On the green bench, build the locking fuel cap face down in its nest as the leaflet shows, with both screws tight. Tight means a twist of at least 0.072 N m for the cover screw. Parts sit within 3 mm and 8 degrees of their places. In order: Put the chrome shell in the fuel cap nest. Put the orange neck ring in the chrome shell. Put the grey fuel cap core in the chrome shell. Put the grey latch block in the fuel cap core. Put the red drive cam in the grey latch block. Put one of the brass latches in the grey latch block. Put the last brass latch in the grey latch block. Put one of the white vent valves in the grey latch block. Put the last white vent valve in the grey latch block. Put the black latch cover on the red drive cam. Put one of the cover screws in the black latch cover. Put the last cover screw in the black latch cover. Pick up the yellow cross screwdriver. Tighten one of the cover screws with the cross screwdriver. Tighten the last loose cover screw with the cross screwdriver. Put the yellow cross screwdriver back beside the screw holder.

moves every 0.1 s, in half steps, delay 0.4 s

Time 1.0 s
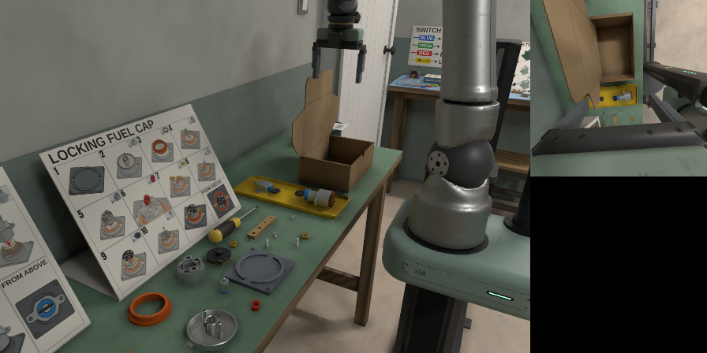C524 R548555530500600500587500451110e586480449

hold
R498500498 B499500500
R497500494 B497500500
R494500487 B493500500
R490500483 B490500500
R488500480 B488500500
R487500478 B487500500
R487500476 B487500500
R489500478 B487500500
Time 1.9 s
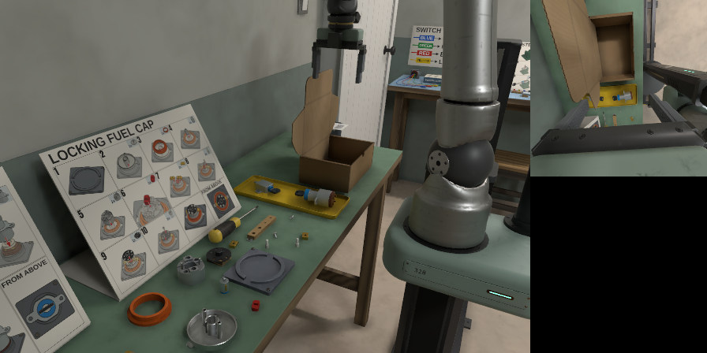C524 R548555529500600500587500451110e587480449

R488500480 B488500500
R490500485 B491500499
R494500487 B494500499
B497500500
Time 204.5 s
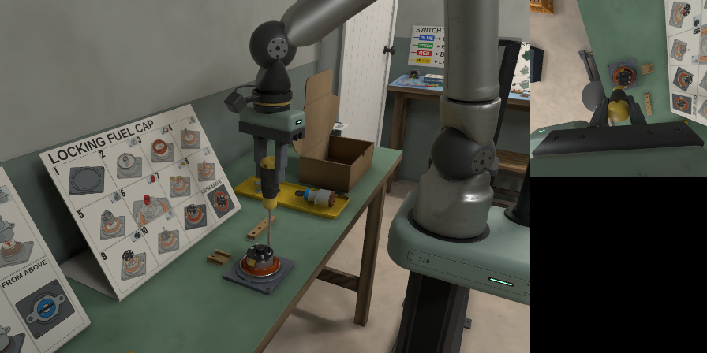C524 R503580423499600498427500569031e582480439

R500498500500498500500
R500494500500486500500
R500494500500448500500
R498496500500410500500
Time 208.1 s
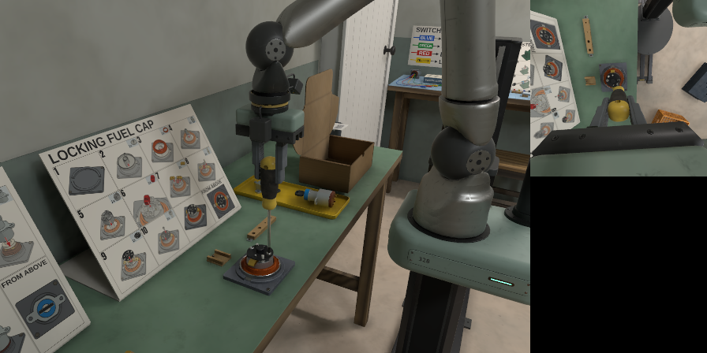C524 R502580422501600502589500454031e580480440

R500502502500612502500
R500502502500614502500
R500502502500614500500
R500502500500612500500
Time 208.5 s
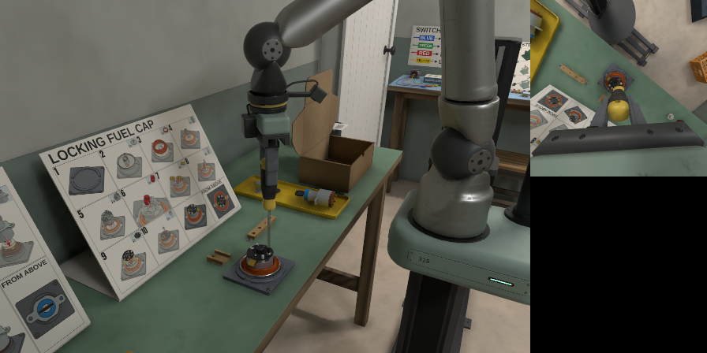C524 R502580422502600500512500401031e580480439

R500502500502612500500
R500502500502612500500
R500502502500612500500
R502502502500612502500
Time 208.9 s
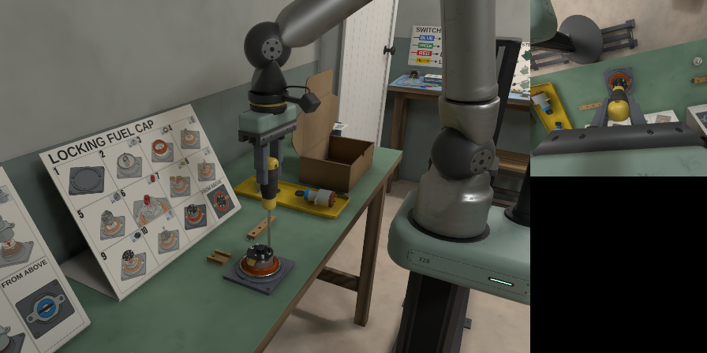C524 R502580423502600498433500426031e580480439

R502502500500614500500
R500502500502612500500
R500502500500612500500
R502502500500606500500
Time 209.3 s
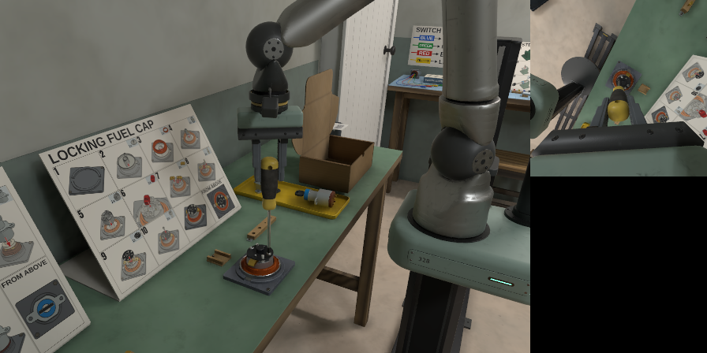C524 R502580423501600498400501491031e581480438

R500502500500566500500
R500502498
hold
R500502500500500500500
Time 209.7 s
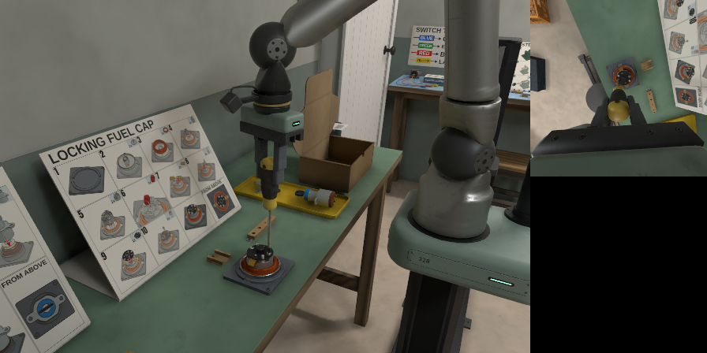C524 R503580423499600498436501577031e582480438

hold
hold
R500496500500494500500
R500492500500484500500
R500492500500448500500
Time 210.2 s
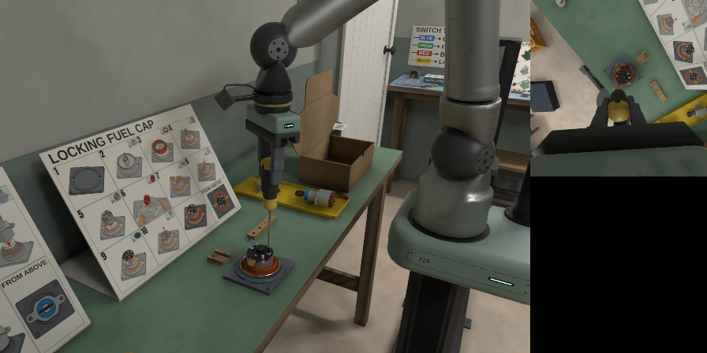C524 R503580422499600499452500588031e582480438

R500496500500408500500
R498500500500390500500
R498500500500388500500
R498500500500390500500
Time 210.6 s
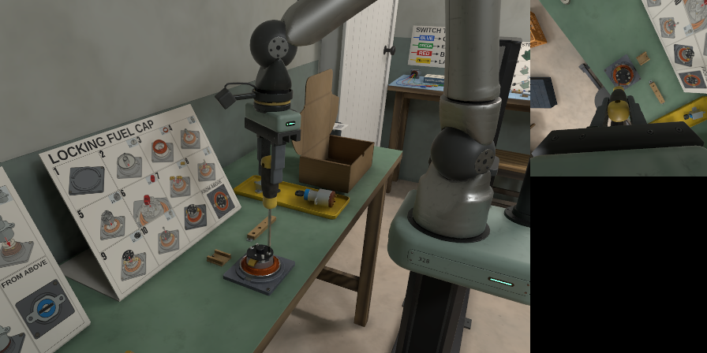C524 R503579422499600499443500582031e583480438

R500498502500390500500
R500500502500388500500
R500500500500388500500
R498500498500390500500
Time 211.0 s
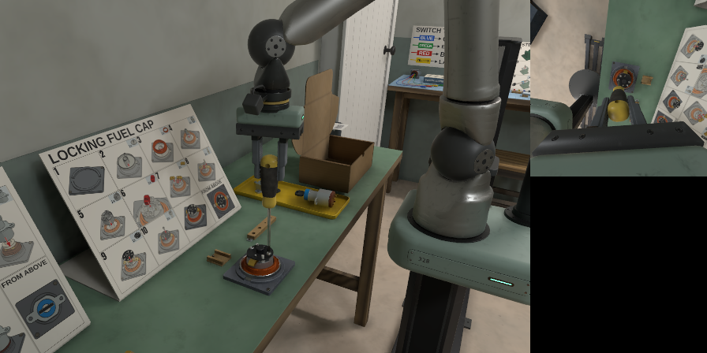C524 R502579422500600498401500514031e582480438

R498500500500388500500
R500500500500388500500
R500498498500388500500
R500498498500388500500
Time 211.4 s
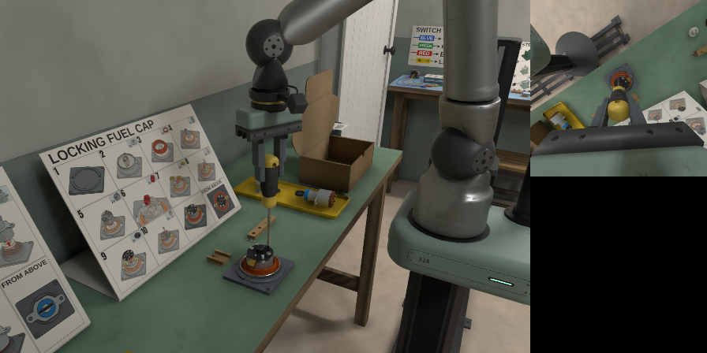C524 R502579423501600499424500435031e581480438

R500500500500390500500
R500500500502390500500
R500500498502388500500
R500500498500388500500
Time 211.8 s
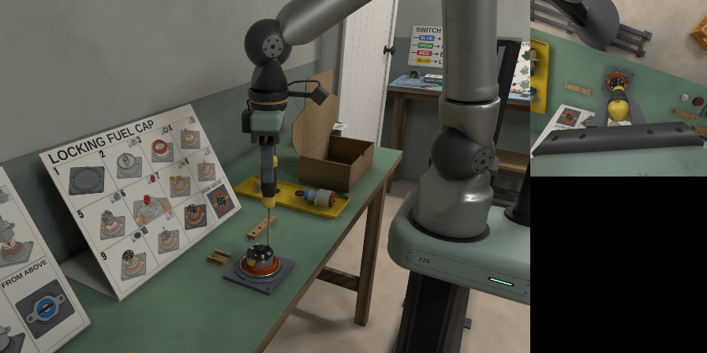C524 R502579422502600500499500400031e581480438

R500500500500388500500
R502500500500388500500
R502498500500388500500
R502498500500390500500
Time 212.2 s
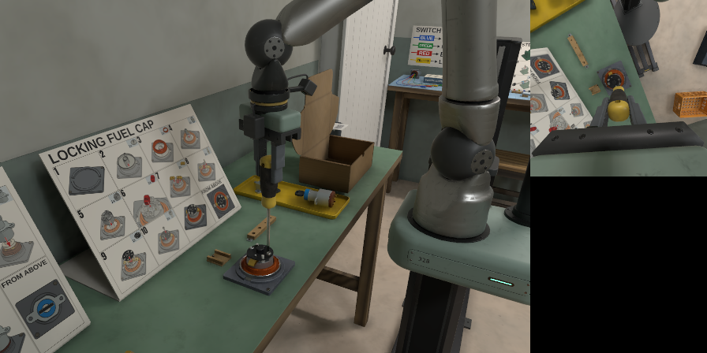C524 R502579422501600502574500433031e581480438

R502500500500398500500
R500506500500436500500
R500510500500484500500
R500508500500542500500
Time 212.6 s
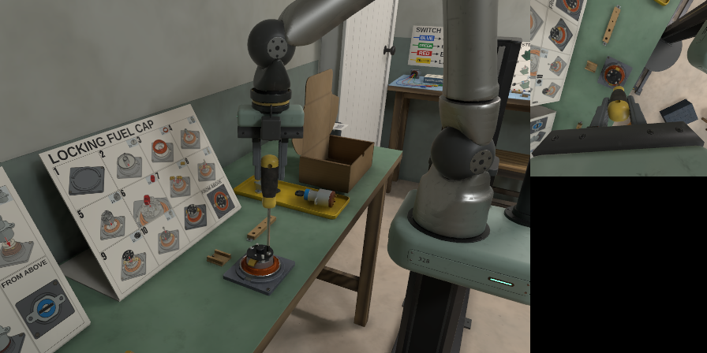C524 R502579422499600502599500511031e582480439

R498504500500590500500
R498502500500610500500
R498502500500614500500
R498502500500614502500
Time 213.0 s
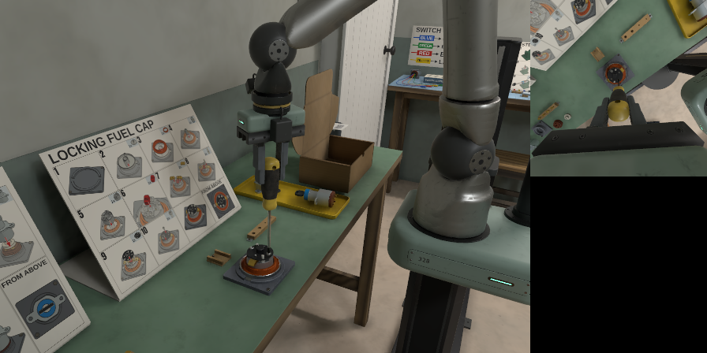C524 R503580422499600502590500543031e582480439

R498502500500614502500
R498502500500614502500
R498502502500612502500
R498502502500612502500
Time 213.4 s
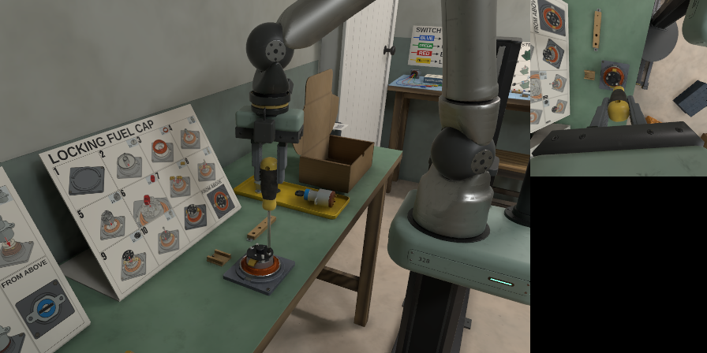C524 R502580422501600502593500463031e581480438

R498502502500614500500
R498502502500614500500
R500502502500612502500
R500502500502612502500
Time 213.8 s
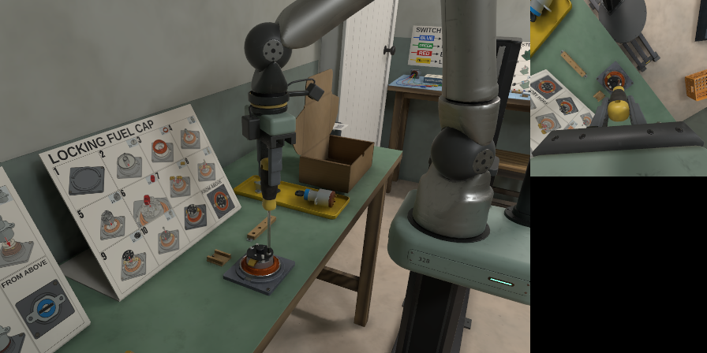C524 R502580422502600501533500406031e580480438

R500502500502612500500
R500502502500612500500
R502502502500612502500
R502502500500612500500
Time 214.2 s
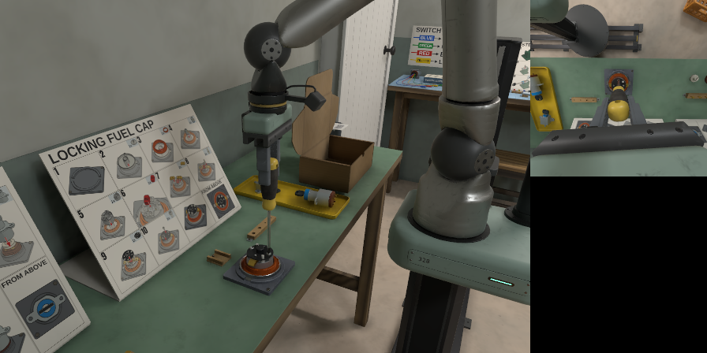C524 R502580422502600499450500413031e580480437

R500502500500612500500
R500502500500612500500
R500502500500612500500
R500502500500614500500
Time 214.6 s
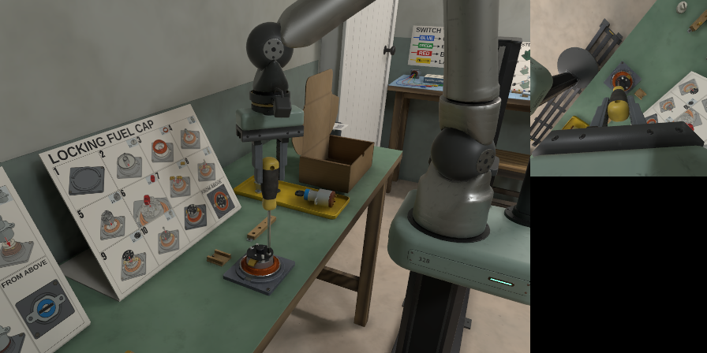C524 R502580423501600498404500470031e581480437

R502502498500606500500
R500502498500564500500e499500506
R500502500500522500500
hold
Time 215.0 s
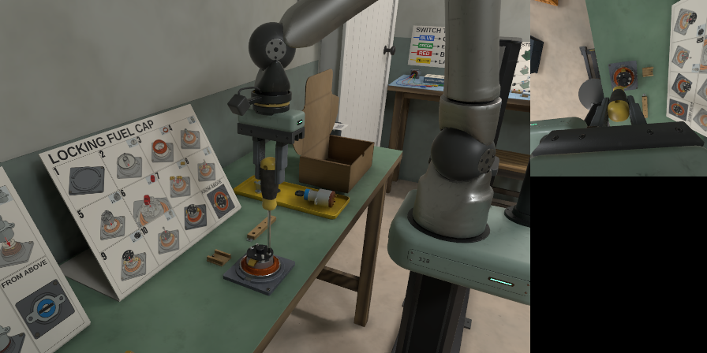C524 R503580423499600498421501561031e582480437

hold
R500496500500494500500
R500492500500484500500
R500492500500446500500
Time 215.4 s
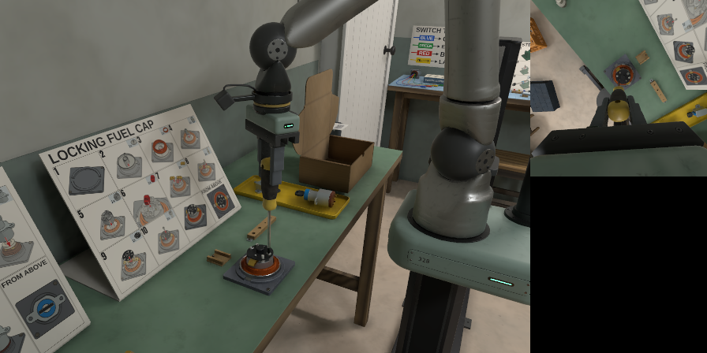C524 R503580423499600499452501588031e582480438

R500496500500408500500
R498500500500392500500
R498500500500390500500
R498500500500388500500
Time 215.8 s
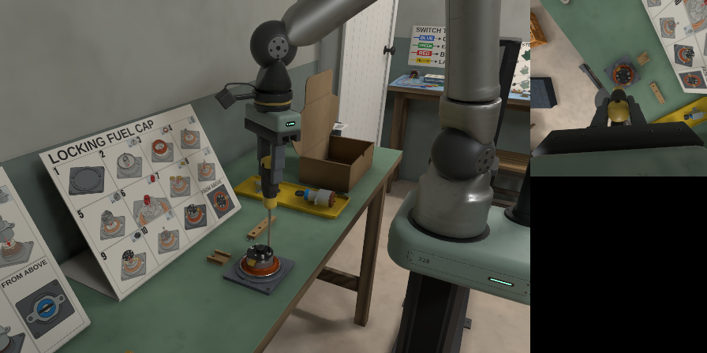C524 R503579423499600499443500582031e583480438

R500498500500388500500
R500500500500388500500
R500500500500390500500
R498500500500390500500
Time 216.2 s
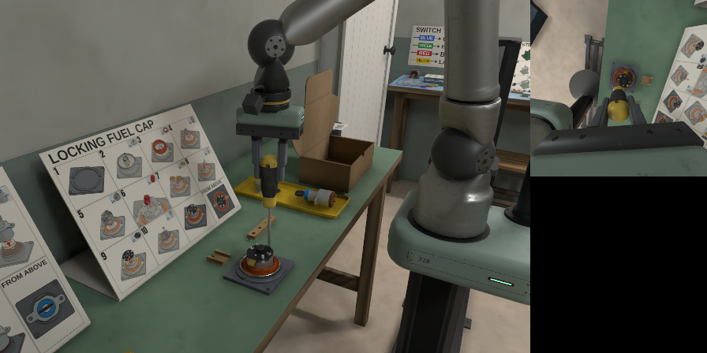C524 R502579422500600498401500514031e582480438

R498500500500388500500
R500500500500388500500
R500498498500388500500
R500498498500388500500
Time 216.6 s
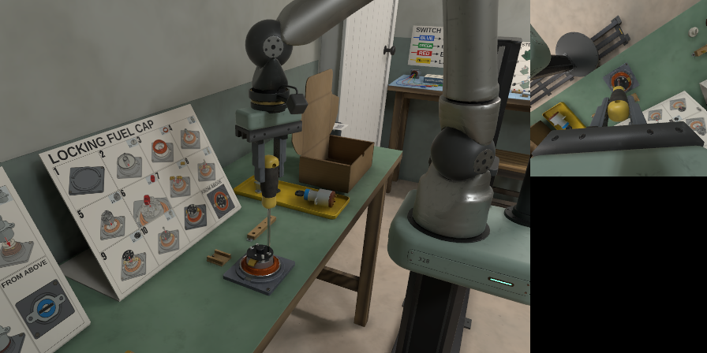C524 R502579422501600499417500444031e581480438

R500500498500388500500
R500500500500390500500
R500500500500390500500
R500500498500388500500
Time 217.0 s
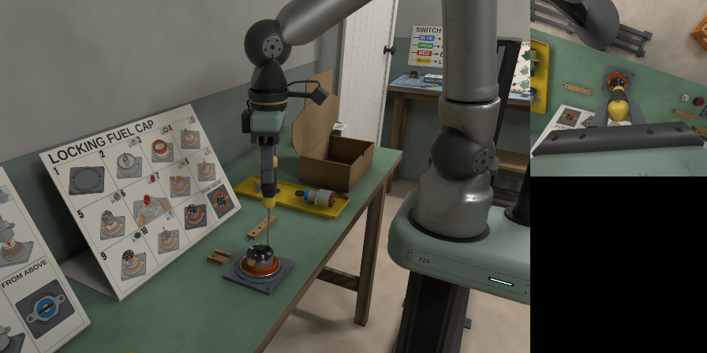C524 R502579422502600500499500400031e581480438

R500500500500388500500
R502500500500388500500
R502498500500388502500
R502498500500388502500
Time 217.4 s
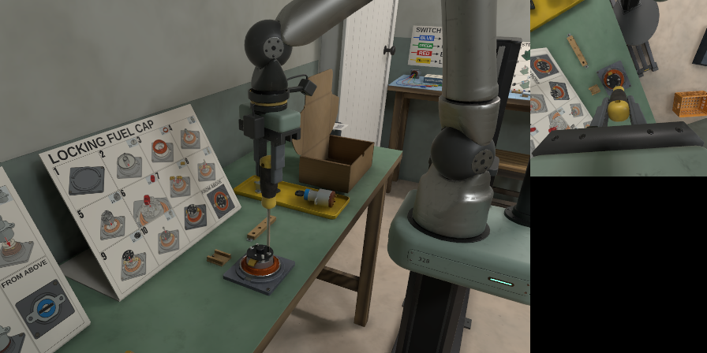C524 R502579422501600501574500433031e581480438

R502500500500396500500
R500506500500436500500
R500510500500486500500
R500508500500542500500
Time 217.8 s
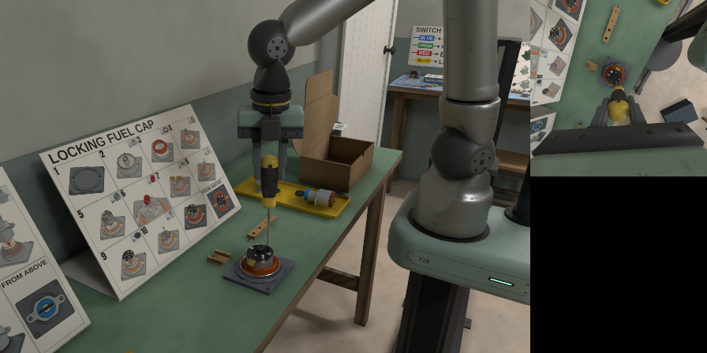C524 R502579422499600501599501511031e582480439

R498504498500584500500
R498502500500602500500
R498502500500606500500
R498502500500606502500
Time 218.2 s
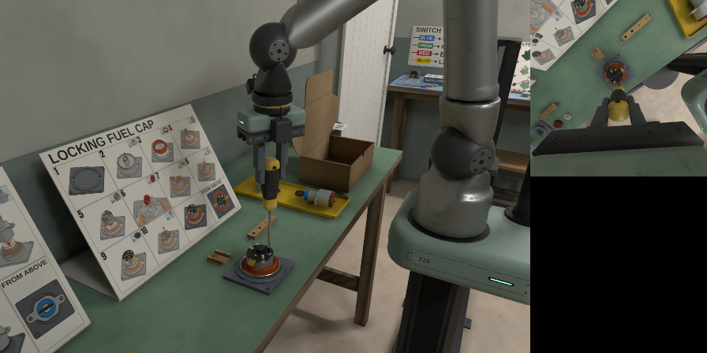C524 R503580422499600502591500542031e582480439

R498502500500606502500
R498502502500606502500
R498502500500606502500
R498502502500606502500
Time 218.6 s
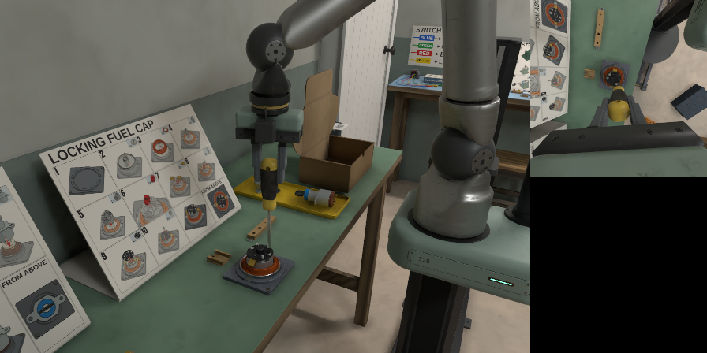C524 R502580422501600502598500479031e581480438

R498502502500606502500
R498502502500606502500
R500502502500606502500
R500502502500604500500
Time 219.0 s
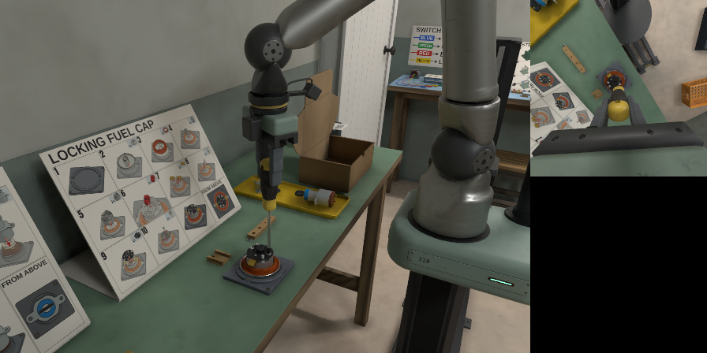C524 R502580422502600501544500410031e580480438

R500502500502604500500
R500502500502606500500
R500502502500606500500
R500502502500606500500
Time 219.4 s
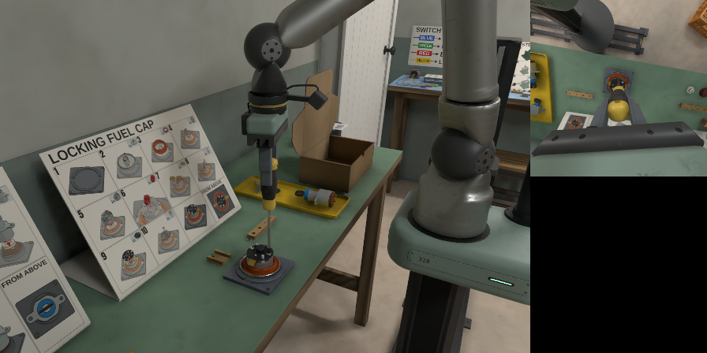C524 R502580422502600499466500406031e580480437

R502502500502604500500
R502502500502604502500
R502502500500598500500
R500502500500560500500
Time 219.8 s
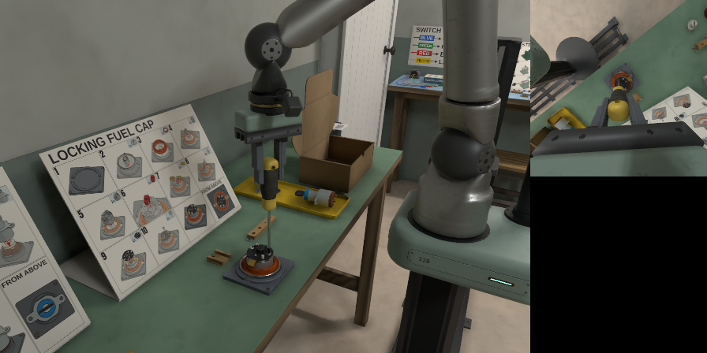C524 R502581423502600498408500460031e581480437

R500502500502520500500
R500502500500504500500
hold
hold
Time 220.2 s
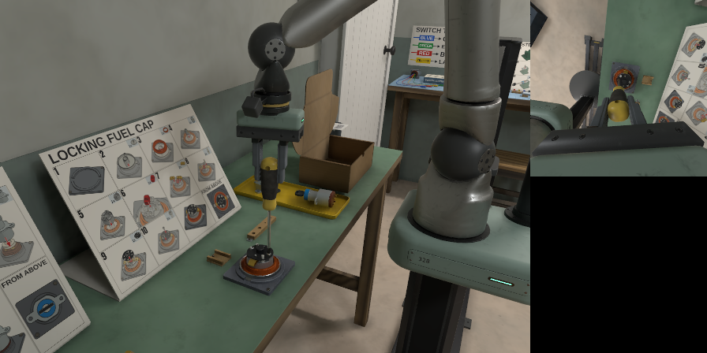C524 R503581423500600498403500526031e582480437

R500502500500538500500
R500502500500578500500
R502502498500592500500
R502502498500586500500
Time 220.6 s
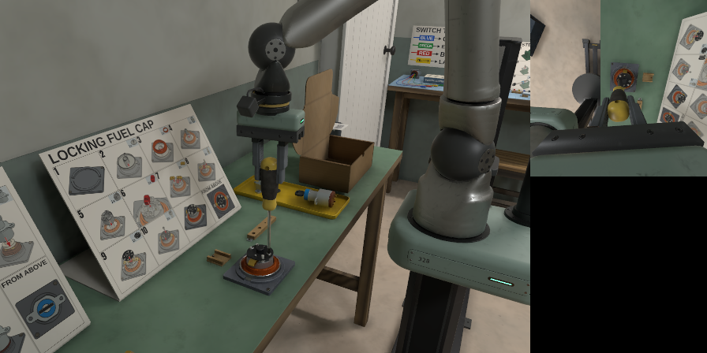C524 R503581423500600498406500535031e582480437

R500502498500554500500
R500502500
hold
hold
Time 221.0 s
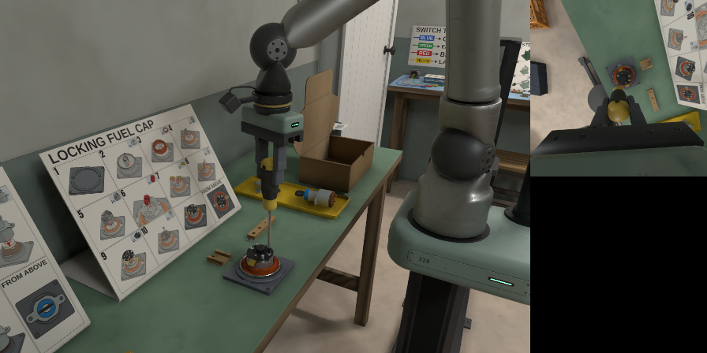C524 R503581422498600499438500579031e582480437

R500496500500492500500
R500492500500478500500
R500490500500448500500
R500496500500418500500
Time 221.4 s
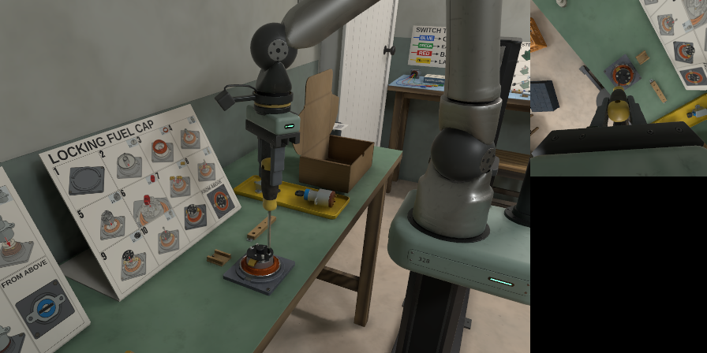C524 R503581423498600499451500587031e583480437

R498500500500402500500
R498500500500396500500
R498498500500394500500
R500498500500394500500
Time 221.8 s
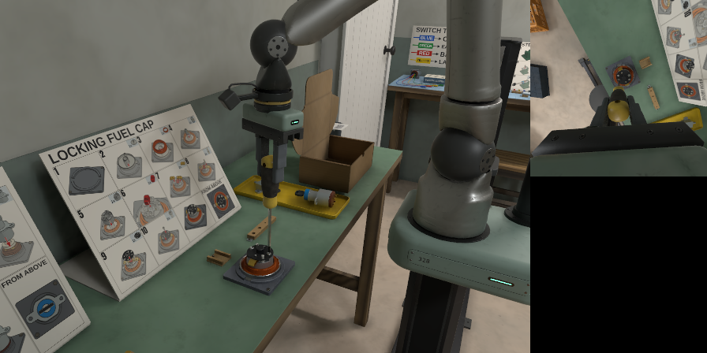C524 R503579422499600498428500570031e583480437

R500500500500394500500
R500502500500400500500
R500506500500438500500
R500510500500486500500
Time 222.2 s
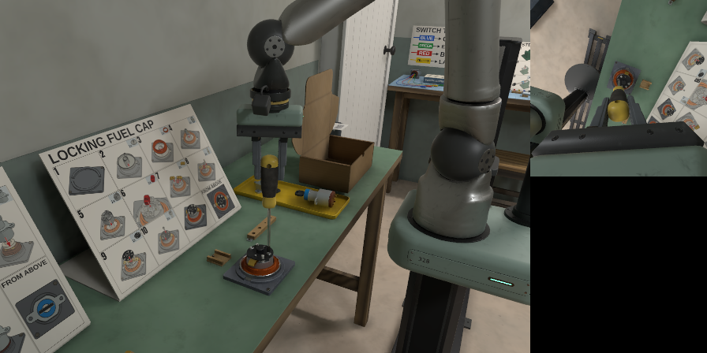C524 R502579423500600498400500498031e582480437

R500508500500538500500
R500502500500578500500
R502502500500596500500
R502502500500598500500
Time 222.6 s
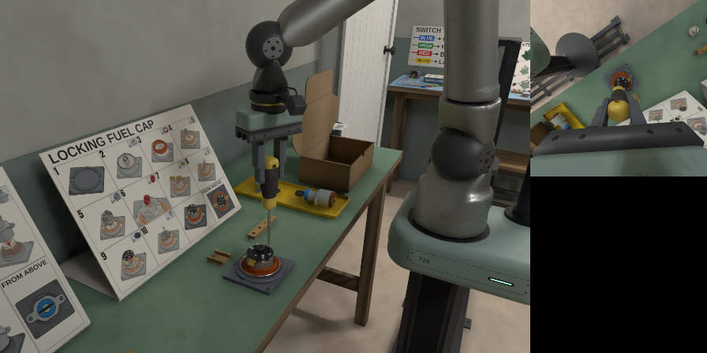C524 R502580423501600498417500444031e581480437

R500502500500598500500
R500502500500592500500
R500502500500560500500
hold
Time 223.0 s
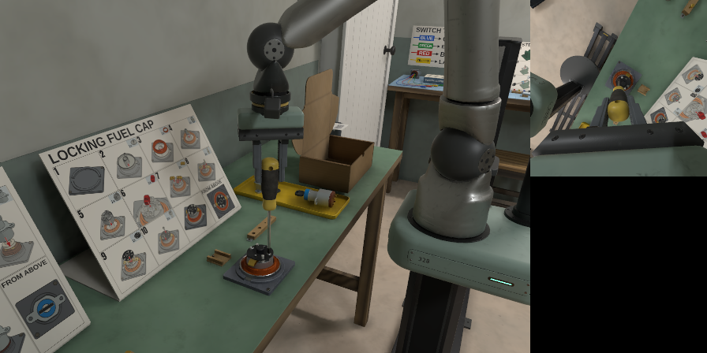C524 R503581422500600498400500498031e582480437

hold
hold
R500502500500498500500
R500500500500496500500
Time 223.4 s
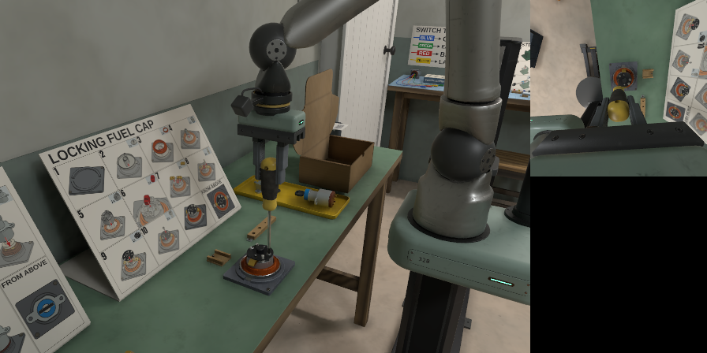C524 R503581423499600498412500548031e582480437

R500494500500496500500
R500486500
R500474500500496500500
R500468502498492500500
R495476509496478500500
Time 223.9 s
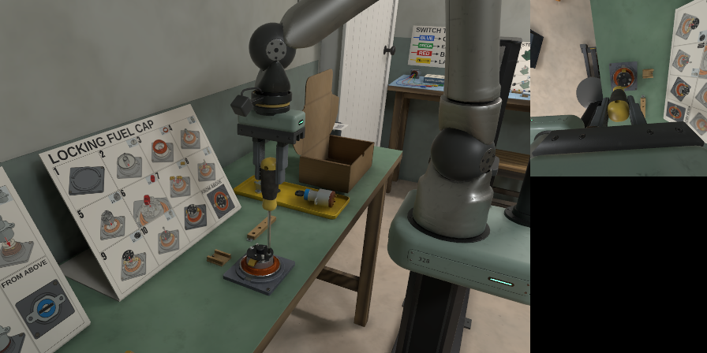C524 R503581423499600498412500547031e582480437

R492484519492462499500
R489494527490448501500
R488502531488440501500
R488506531488436501500
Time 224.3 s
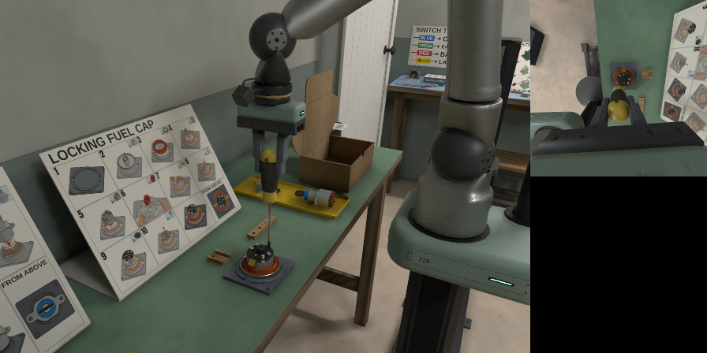C524 R503576423499600498410500544031e584480438

R486506533488434501500
R488506533488434499500
R488510533488434497500
R488512533489434495500
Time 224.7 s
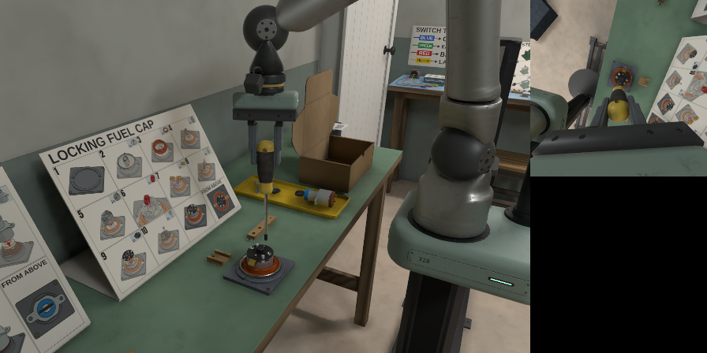C524 R500574428501600490400502508031e582480439

R490512533489434493500
R492514535491434493500
R491516537491434491500
R491518537495434489500
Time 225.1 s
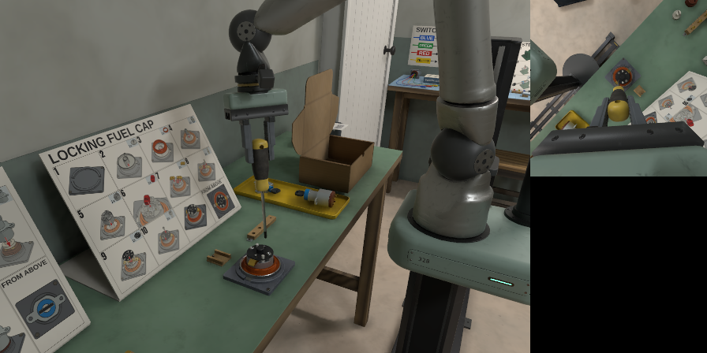C524 R498576434508598484406502465031e575482438

R489518537498434488500
R491516539499434488500
R489516541501436488500e459520505
R489516541504436486500e463520505
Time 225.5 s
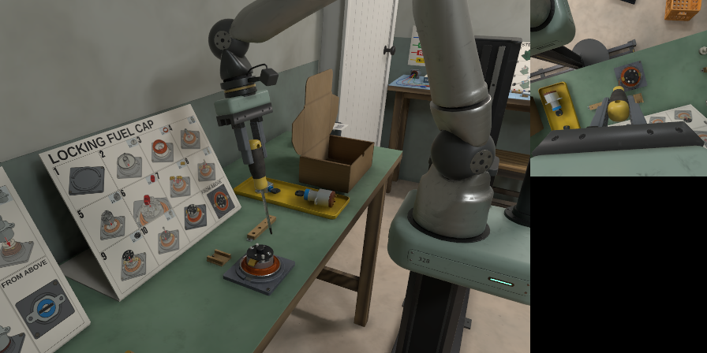C524 R496579442521596484435501424031e563486438

R489516543504434486500
R487516543504434486500
R485514542504436486500
R485516540504434486500
